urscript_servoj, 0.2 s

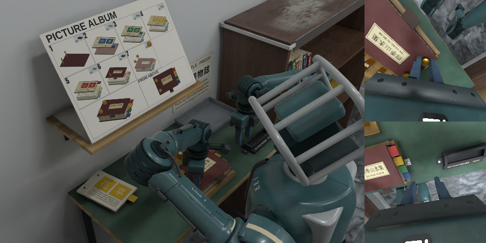R joints 111 73 -90 136 -71 100 -106, 297 -265 119, 0 0 -100, -17 -98 1, 46. L joints 124 5 -113 106 121 -65 112, 346 -37 73, -1 -1 -100, -43 90 0, 21. Torso joints 256. Base. Camera -76 708 970, 43 -67 -61, -84 -54 0
servoj([1.9313, 1.2788, -1.5629, 2.3650, -1.2402, 1.7474, -1.8525]) # right
rq_move(149) # right
servoj([2.1618, 0.0935, -1.9763, 1.8421, 2.1080, -1.1346, 1.9527]) # left
rq_move(207) # left
set_torso([0.256])
set_base([0.000, 0.000, 0.0000])

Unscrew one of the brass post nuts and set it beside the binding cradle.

servoj([1.9331, 1.2780, -1.5614, 2.3637, -1.2375, 1.7492, -1.8523]) # right
servoj([2.2362, 0.0595, -2.0371, 1.8446, 2.1806, -1.0742, 2.3433]) # left
rq_move(255) # left
set_torso([0.255])
set_base([0.000, 0.000, -0.0001])
